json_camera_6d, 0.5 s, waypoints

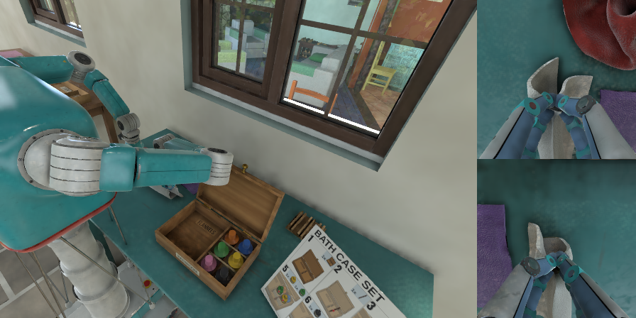R -288 115 987, -10 78 62, -98 2 -18, 2, tips 0 -4 124, 5 0 127, 0 12 122, -14 0 123. L -471 18 1088, -10 78 61, -17 -62 76, 5, tips 0 5 123, 5 0 124, 0 -13 122, -12 0 122. Base. Camera 811, 10 -78 -61
{"right": {"position": [-0.288, 0.115, 0.987], "rotation": [0.154, 0.624, -0.766, -0.983, 0.016, -0.184], "gripper": 0.002, "thumb": [0.000, -0.004, 0.124], "index": [0.005, 0.000, 0.127], "middle": [0.000, 0.012, 0.122], "ring": [-0.014, 0.000, 0.123]}, "left": {"position": [-0.471, 0.018, 1.088], "rotation": [-0.980, 0.033, -0.196, -0.174, -0.621, 0.765], "gripper": 0.005, "thumb": [0.000, 0.005, 0.123], "index": [0.005, 0.000, 0.124], "middle": [0.000, -0.013, 0.122], "ring": [-0.012, 0.000, 0.122]}, "base": [0.000, 0.000, 0.000]}

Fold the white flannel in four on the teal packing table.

{"right": {"position": [-0.312, 0.141, 0.964], "rotation": [0.155, 0.622, -0.767, -0.983, 0.017, -0.184], "gripper": 0.000, "thumb": [0.000, 0.021, 0.106], "index": [-0.035, 0.000, 0.096], "middle": [0.000, -0.018, 0.100], "ring": [0.017, 0.000, 0.100]}, "left": {"position": [-0.495, 0.044, 1.067], "rotation": [-0.980, 0.032, -0.197, -0.174, -0.621, 0.764], "gripper": 0.000, "thumb": [0.000, -0.017, 0.107], "index": [-0.026, 0.000, 0.096], "middle": [0.000, 0.015, 0.101], "ring": [0.018, 0.000, 0.100]}, "base": [0.000, 0.000, 0.000]}
